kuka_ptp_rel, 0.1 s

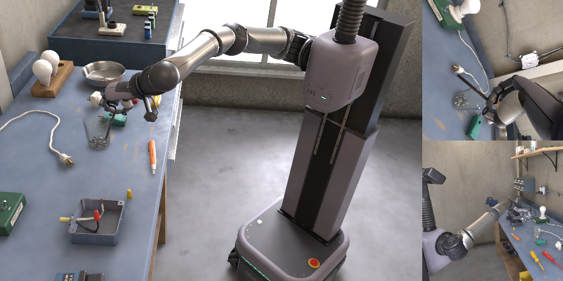R joints 110 10 47 35 78 80 -115, 690 -262 1037, -7 -40 -91, 66 -70 26, 0, tips 15 30 90, 16 42 92, 6 38 52, -9 36 47. Torso joints 724. Camera 1137 507 1612, -58 -54 -60, -72 70 7

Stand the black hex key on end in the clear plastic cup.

PTP_REL {A1 0.48, A2 0.60, A3 -0.56, A4 0.37, A5 -0.67, A6 -1.36, A7 -3.93}
